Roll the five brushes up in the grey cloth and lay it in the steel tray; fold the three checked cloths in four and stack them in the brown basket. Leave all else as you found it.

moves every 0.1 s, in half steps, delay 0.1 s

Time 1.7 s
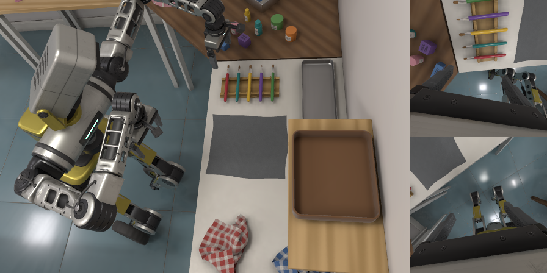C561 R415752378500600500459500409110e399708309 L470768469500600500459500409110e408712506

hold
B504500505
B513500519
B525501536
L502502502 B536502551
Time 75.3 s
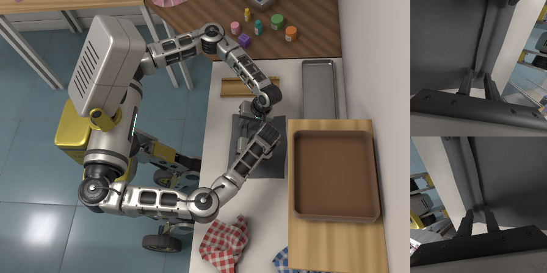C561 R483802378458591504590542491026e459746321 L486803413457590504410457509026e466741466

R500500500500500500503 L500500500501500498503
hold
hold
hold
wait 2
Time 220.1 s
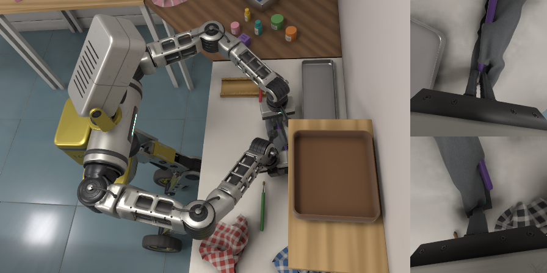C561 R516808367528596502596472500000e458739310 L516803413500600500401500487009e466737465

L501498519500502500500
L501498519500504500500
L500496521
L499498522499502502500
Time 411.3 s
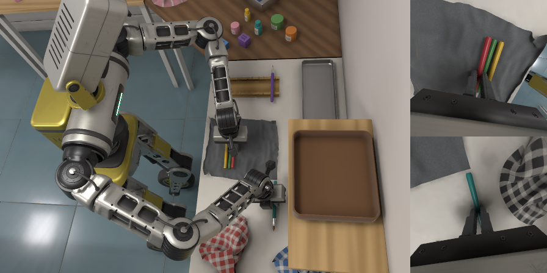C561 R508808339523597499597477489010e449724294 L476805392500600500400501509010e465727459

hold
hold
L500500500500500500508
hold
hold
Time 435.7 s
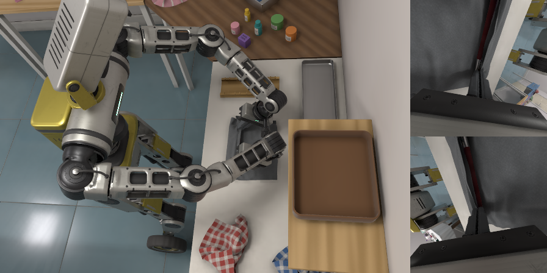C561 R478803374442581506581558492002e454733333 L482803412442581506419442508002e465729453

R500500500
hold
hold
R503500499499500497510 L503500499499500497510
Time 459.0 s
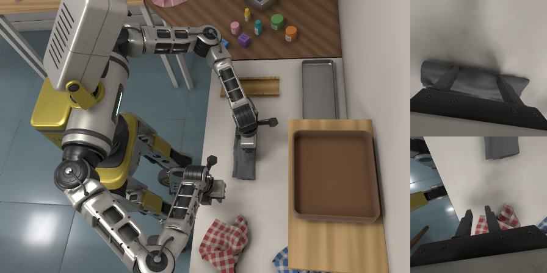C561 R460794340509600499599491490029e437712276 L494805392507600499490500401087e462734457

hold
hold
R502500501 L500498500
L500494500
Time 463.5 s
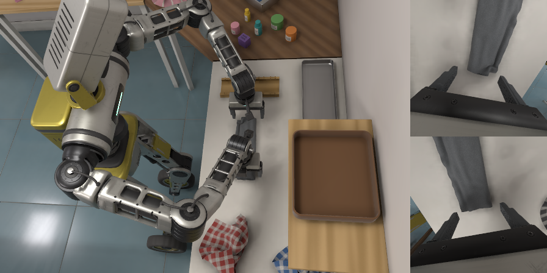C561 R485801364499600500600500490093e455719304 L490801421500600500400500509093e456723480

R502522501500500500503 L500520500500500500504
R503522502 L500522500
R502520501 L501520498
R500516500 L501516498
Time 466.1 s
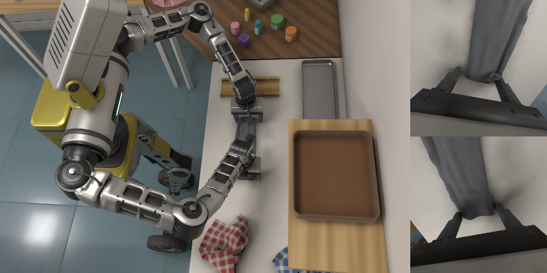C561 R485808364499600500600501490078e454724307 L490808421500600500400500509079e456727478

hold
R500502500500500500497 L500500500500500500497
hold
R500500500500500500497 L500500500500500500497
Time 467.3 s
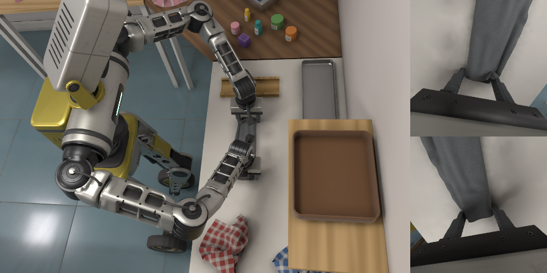C561 R485809364500600500600500490060e454724306 L490808421500600500400500509061e456727478

hold
hold
R500500500500500500497 L500500500500500500497
hold
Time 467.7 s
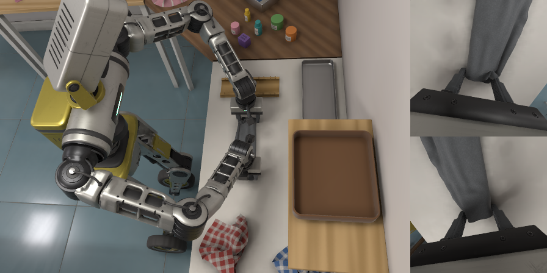C561 R485809364500600500600500490054e454724306 L490808421500600500400500509055e456727478

R500500500500500500497 L500500500500500500497
hold
hold
hold
R500500500500500500497 L500500500500500500497
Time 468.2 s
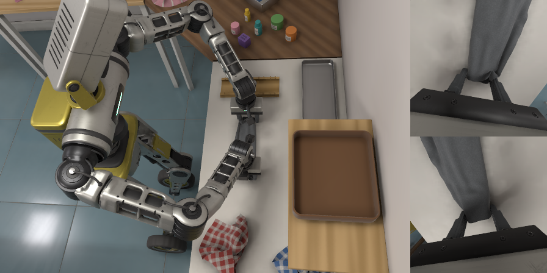C561 R485809364500600500600500490051e454724306 L490808421500600500400500509052e456727478

R500500500500500500496 L500500500500500500496
R500500500500500500497 L500500500500500500497
hold
R500500500500500500497 L500500500500500500497
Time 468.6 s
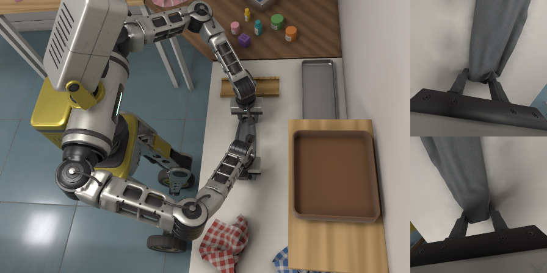C561 R485809364500600500600500490045e454724306 L490808421500600500400500509046e456727478

hold
R500500500500500500497 L500500500500500500497
hold
R500500500500500500497 L500500500500500500497
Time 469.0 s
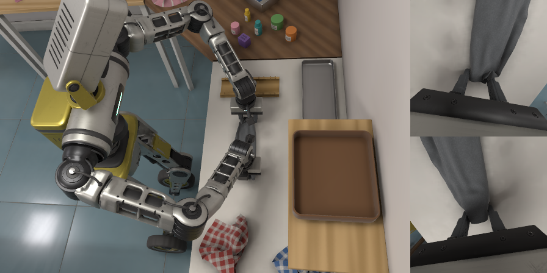C561 R485809364500600500600500490039e454724306 L490808421500600500400500509040e456727478

hold
R500500500500500500497 L500500500500500500497
hold
R500500500500500500497 L500500500500500500497
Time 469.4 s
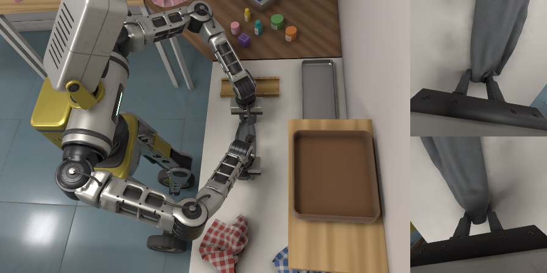C561 R485809364500600500600500490033e454724306 L490808421500600500400500509034e456727478

hold
R500500500500500500497 L500500500500500500497
hold
hold
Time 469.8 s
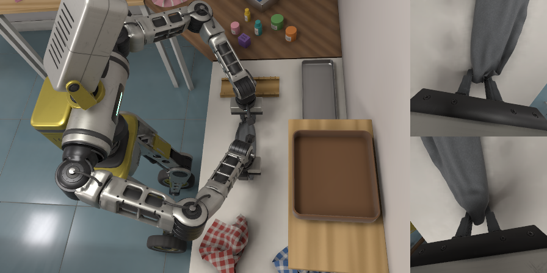C561 R485809364500600500600500490027e454724306 L490808421500600500400500509028e456727478

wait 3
R500500500500500500497 L500500500500500500497
R500500500500500500496 L501500498500500500496
hold
R500500500500500500503 L500500500500500500503
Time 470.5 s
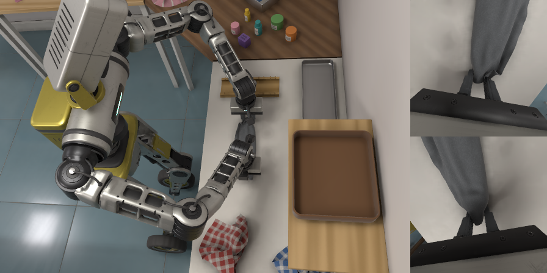C561 R485808364500600500600500490023e454724306 L490808421500600500400500509024e456727478

hold
R499500502500500500497 L500500500500500500497
hold
hold
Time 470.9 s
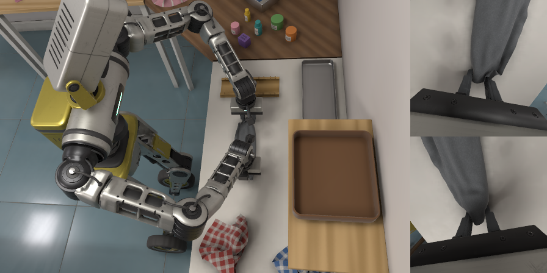C561 R485808364500600500600500490023e454724307 L490808421500600500400500509024e456727478

R500500500500500500497 L500500500500500500497
hold
R500500500500500500497 L500500500500500500497
L501500498
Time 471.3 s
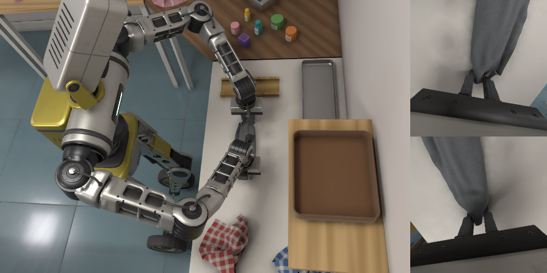C561 R485808365500600500600500490021e454724307 L490808421500600500400500509021e456727478

R502500501500500500497 L501502498500500500497e504494498
R501500503
L500500500
hold
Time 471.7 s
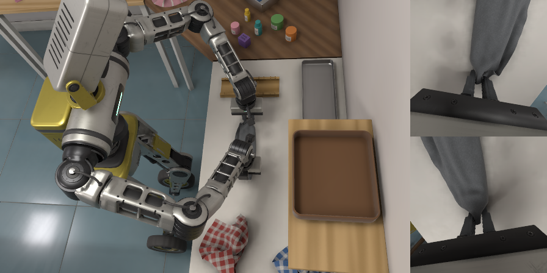C561 R485808365500600500600500490015e454724307 L490809420500600500400500509015e456726478

L500500500500500500497
L500500500500500500496
hold
L500500500500500500503
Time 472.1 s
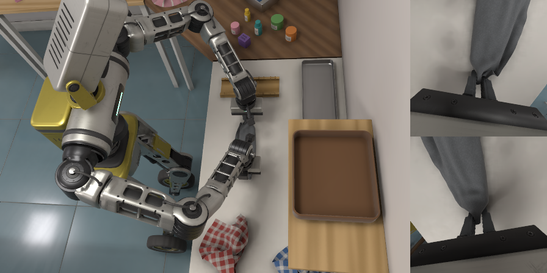C561 R485808365500600500600500490015e454724307 L490808420500600500400500509011e456726478

hold
hold
hold
hold
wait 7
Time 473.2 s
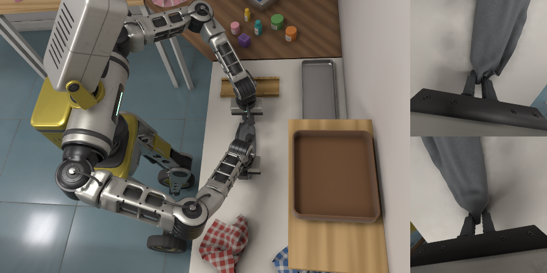C561 R485808365500600500600500490015e454724307 L490808420500600500400500509014e456726478

hold
hold
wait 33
R500500500500500500497 L500500500500500500497
R500500500500500500508 L501500498500500500508
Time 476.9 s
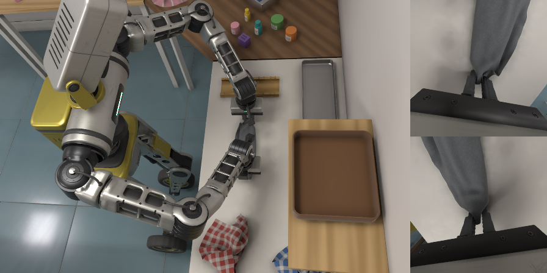C561 R485808365500600500600500490013e454724307 L490808420500600500400500509013e456726478

hold
R500500500500500500497
hold
hold
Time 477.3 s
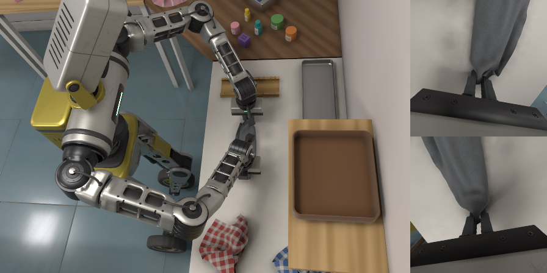C561 R485808365500600500600500490010e454724307 L490808420500600500400500509012e457726478

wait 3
R500500500500500500503
hold
hold
R500500500500500500497
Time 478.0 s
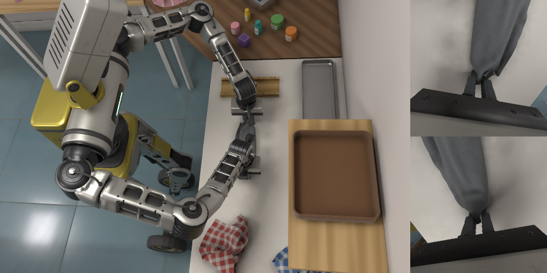C561 R485808365500600500600500490013e454724307 L490808420500600500400500509012e457726478

hold
hold
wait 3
R500500500500500500503
hold
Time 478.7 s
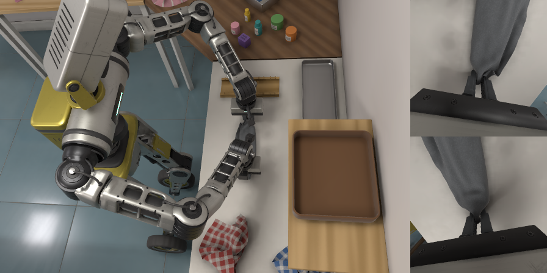C561 R485808365500600500600500490012e454724307 L490808420500600500400500509012e457726478

hold
hold
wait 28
R500500500500500500497 L498500499500500500497
L498500499500500500508
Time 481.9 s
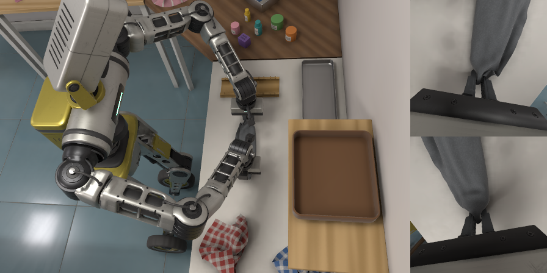C561 R485808365500600500600500490012e454724307 L490808420500600500400500509012e457726478

R501500503
hold
L500500500500500500497
hold
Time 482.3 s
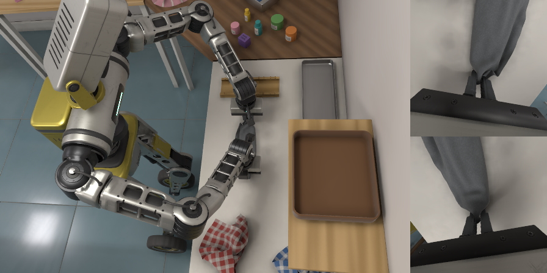C561 R485808365500600500600500490009e454724307 L490808420500600500400500509011e457726478

L500500500500500500504
hold
hold
hold
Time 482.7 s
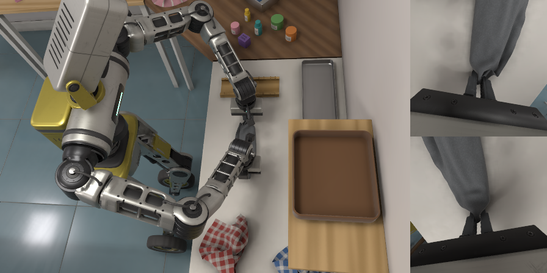C561 R485808365500600500600500490009e454724307 L490808420500600500400500509010e457726478

R500500500500500500497 L500500500500500500497
hold
R500500500500500500505 L500500500500500500504
hold
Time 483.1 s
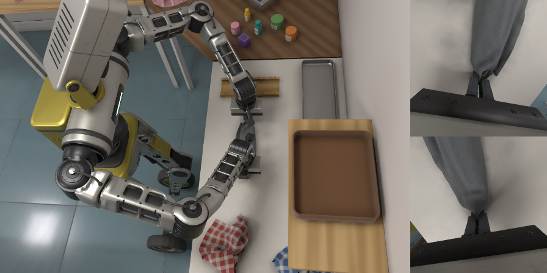C561 R485808365500600500600500490003e454724307 L490808420500600500400500509005e457726478

R500500500500500500497 L501500498500500500497
hold
R500500500500500500505 L500500500500500500503
hold
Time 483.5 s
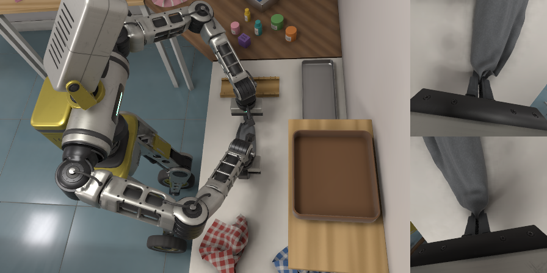C561 R485808365500600500600500490003e454724307 L490808420500600500400500509005e457726477

hold
hold
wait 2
R500500500500500500497 L500502500500500500497
hold
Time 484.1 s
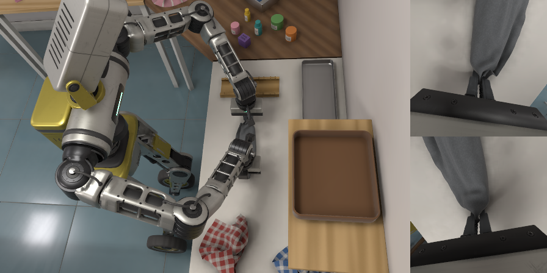C561 R485808365500600500600500490006e454724307 L490808420500600500400500509006e457726477

L500500500
hold
hold
R500500500500500500508 L500500500500500500508
hold
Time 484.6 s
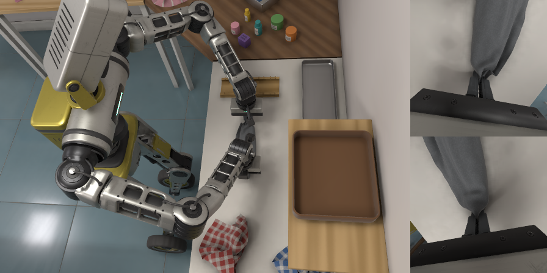C561 R485808365500600500600500490003e454724307 L490808420500600500400500509004e457726477

L500500500500500500508
hold
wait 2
R500496500 L500498500
R500494500 L500494500
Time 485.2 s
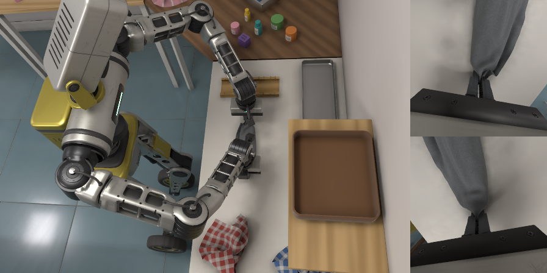C561 R485808365500600500600500490003e454724307 L490808420500600500400500509005e457726478

R500490500 L502490501
R500488500 L502488501
R501488498 L500486500
R501488498 L498486499
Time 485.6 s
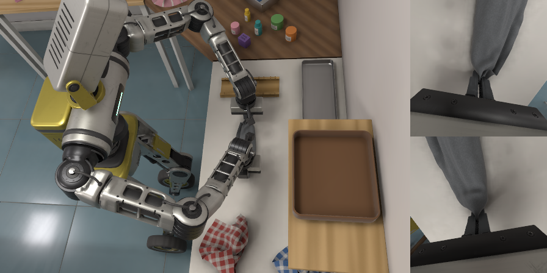C561 R485806365500600500600500490003e454723307 L490807420500600500400500509005e457725478

R500486500 L500488500
R500486500 L500488500
R501486498 L499486502
R501488498 L499488502
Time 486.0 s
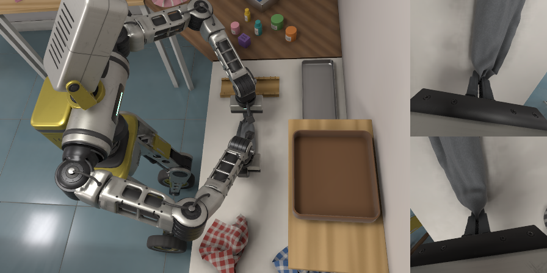C561 R485804365500600500600500490003e454722306 L490804420500600500400500509005e456724479

R500490500 L500490500
R500494500 L500492500
R500496500 L502494501
hold
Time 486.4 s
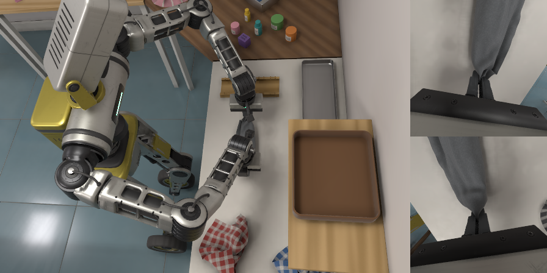C561 R486802365500600500600500490003e455721305 L490802420500600500400500509005e456723479

L500500500
hold
hold
R499498502 L502500501
L502498504499502497500
